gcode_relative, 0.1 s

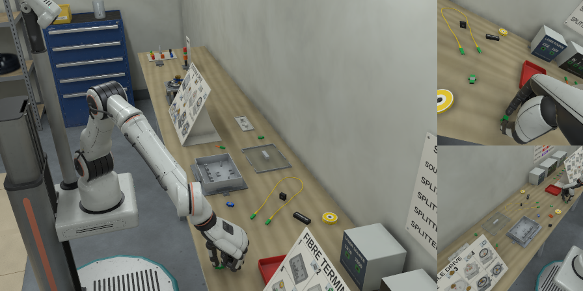R 412 -481 24, -16 15 -98, 95 -23 -19, 5, tips 21 47 177, 22 84 178, 9 62 106, -14 57 94, -30 56 85. Base. Camera 189 -1406 952, 21 85 -48, 97 -25 -4

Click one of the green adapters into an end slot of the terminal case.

G91 G1 X-0.1 Y-0.1 Z-0.3 A0.0 B0.0 C0.0 S5.7
